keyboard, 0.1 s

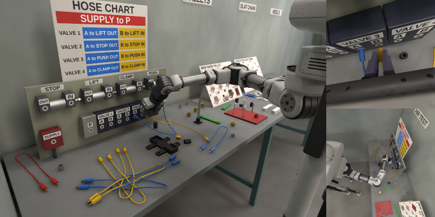R -78 407 963, -40 80 45, 75 0 67, 11. Base. Camera 504, 1 36 93, 100 -2 0

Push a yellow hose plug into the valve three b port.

> a2 f2 w4 i1 j1 x11
